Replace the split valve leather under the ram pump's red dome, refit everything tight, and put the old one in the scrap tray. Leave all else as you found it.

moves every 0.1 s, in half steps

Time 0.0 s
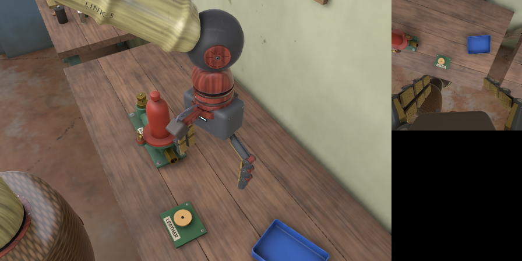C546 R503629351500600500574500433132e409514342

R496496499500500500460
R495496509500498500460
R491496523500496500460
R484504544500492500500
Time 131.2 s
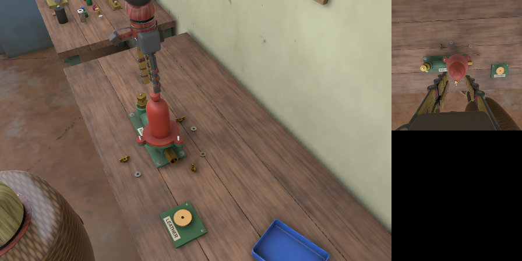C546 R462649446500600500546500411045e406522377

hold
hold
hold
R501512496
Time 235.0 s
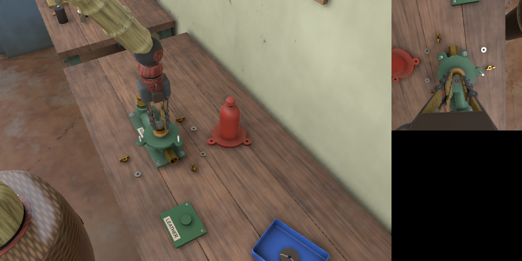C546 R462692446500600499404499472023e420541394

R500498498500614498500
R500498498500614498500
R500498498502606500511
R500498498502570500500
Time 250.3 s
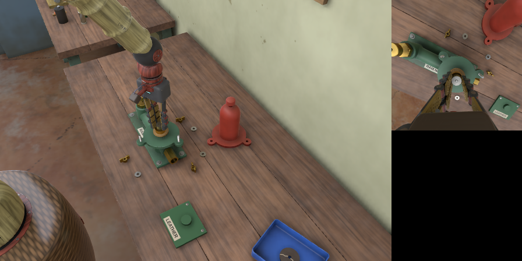C546 R462692446501600500578500437024e419541393

R497498493500620502500
R497498495502620500500
R497498495502620500500
R497498495502620502500
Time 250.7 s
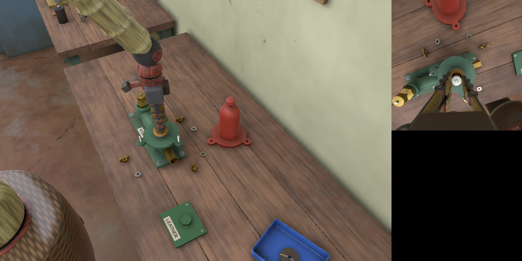C546 R462692445501600500506500400024e419541393

R497498495502620502500
R496498497502616502500
R498498498500600500500
R498498498500582500500
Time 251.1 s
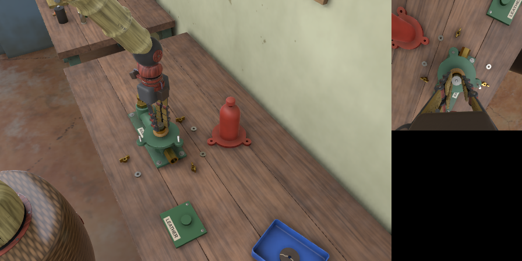C546 R462692445500600500434500425024e419541393

R498498498500572500500
R498498498502568500500
R498498498502566500500
R498498498502566500500
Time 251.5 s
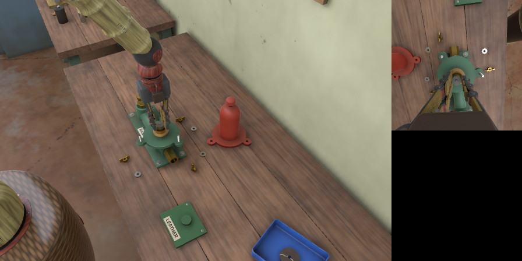C546 R462692445500600500406500465024e419541393

R498498498500568500500
R498498498500568500500
R501498496502566500500
R501496496502566500500
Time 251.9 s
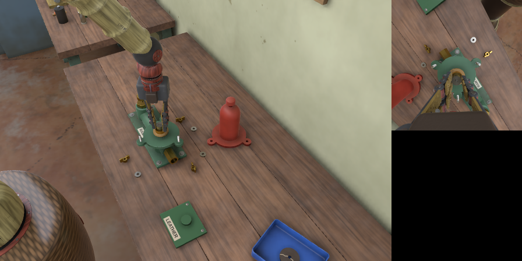C546 R462692445500600500401500511024e419541393

R501496496500568500500
R501496496500564500500
R501496496500540500500
R501496496500516500500
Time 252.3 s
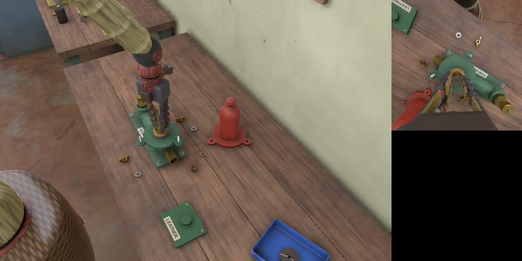C546 R462692445500600500413500550024e419541393

hold
hold
R501496496500498500511
hold
hold
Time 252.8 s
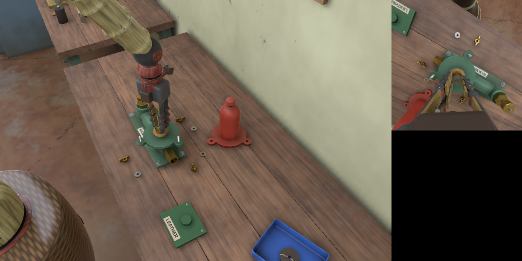C546 R462692445500600500414500551025e419541393

hold
hold
hold
R500498498500492500500
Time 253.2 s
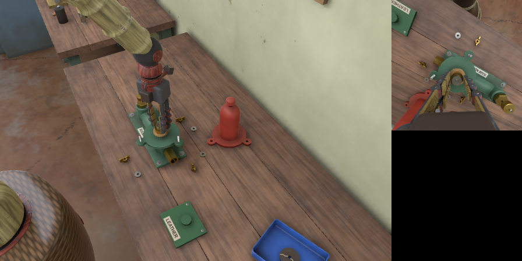C546 R462692445500600500413500550035e419541393

R500498498500454500500
R500496498500412500500
R498496498500388500500
R499496496500382500500
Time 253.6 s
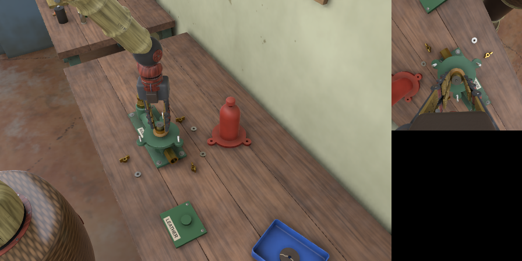C546 R462692445500600500400500492035e419541393

R499498496500382500500
R501496496500382500500
R500496498500382500500
R500496498500388500500
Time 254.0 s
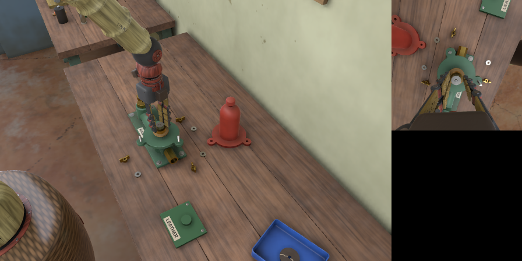C546 R462692445500600500438500421035e419541393

R500498498500428500500
R501498496500470500500
hold
R501496496500500500481
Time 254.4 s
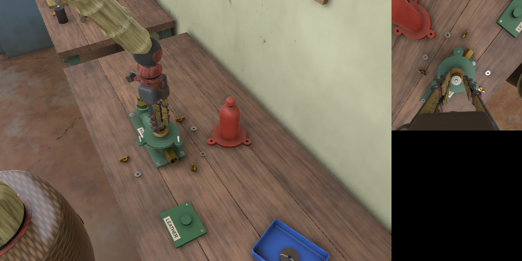C546 R462692445500600500458500409035e419541393

hold
hold
hold
hold
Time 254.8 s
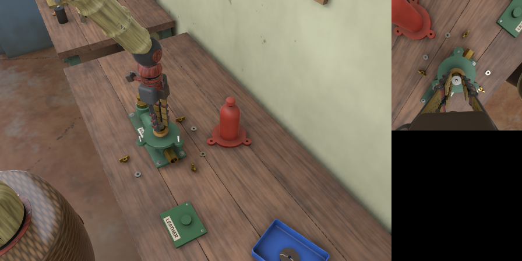C546 R462692445500600500457500410025e419541393

hold
hold
hold
hold
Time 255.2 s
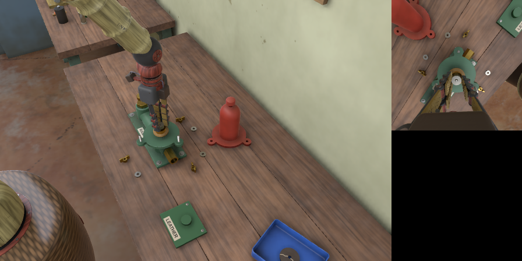C546 R462692445500600500457500410024e419541393

hold
R499496496502500500490
hold
hold
hold
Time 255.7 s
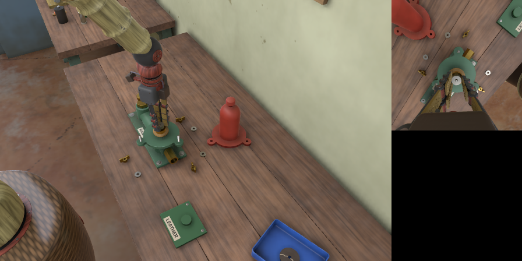C546 R462692445500600500457500410024e419541393

hold
hold
hold
R499496496500526500500
R499496496500554500500
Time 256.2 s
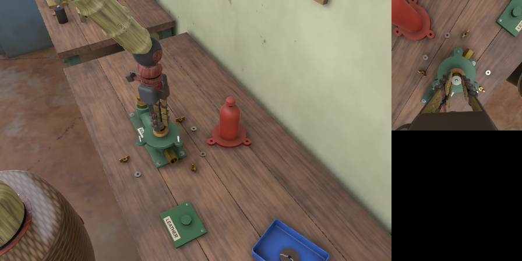C546 R462692445500600500453500412024e419541393

R499496496500568500500
R501496496500568500500
R501496496502568500500
R501496496502568500500
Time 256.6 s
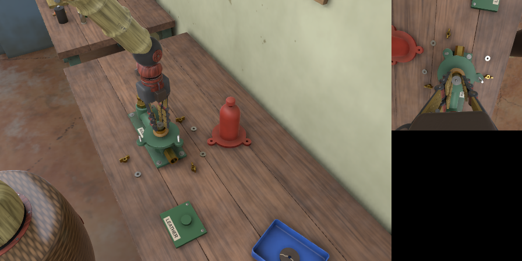C546 R462692445500600500418500443024e419541393

R501496496500568500500
R501496496500568500500
R501496496500570500500
R501496496500570500500
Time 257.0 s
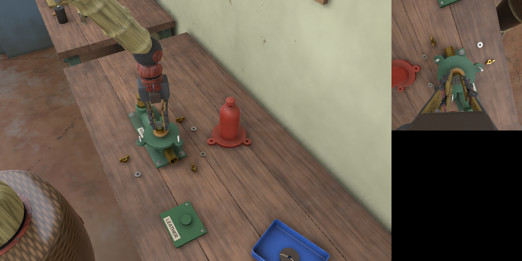C546 R462692446500600500401500487024e419541393

R501496496500568500500
R501496496500568500500
R501496496500570500500
R501496496500492500500
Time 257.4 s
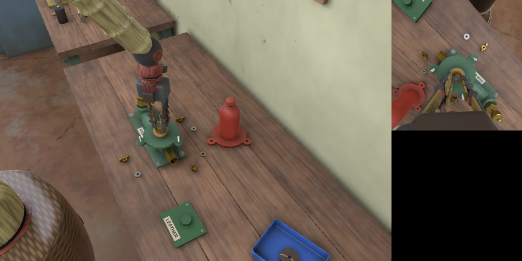C546 R462692446500600500405500532024e419541393

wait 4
R501496496500500500500
hold
hold
hold
R501496496500500500513
hold
hold
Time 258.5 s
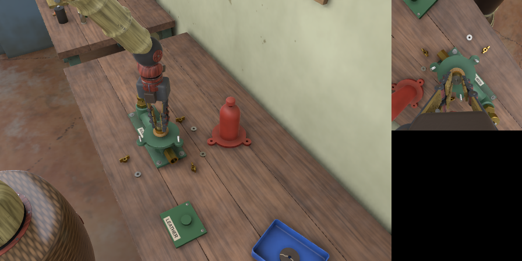C546 R462692446500600500402500518024e419541393

hold
hold
hold
hold
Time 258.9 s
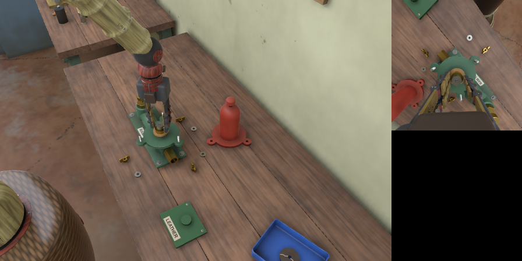C546 R462692445500600500402500518037e419541393

hold
hold
hold
R498484498500498500500
R502468498500496500500
